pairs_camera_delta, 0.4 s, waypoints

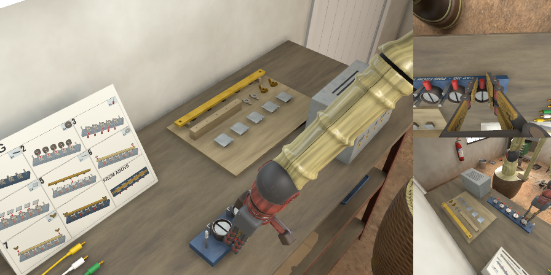R 74 242 988, -21 57 79, -68 49 -54, 22. Base. Camera 1740, 0 -74 -67

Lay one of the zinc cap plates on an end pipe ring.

position x=+0 y=-4 z=-3 grip=-2 | base forward=+0 left=+0 turn_left=+0.0
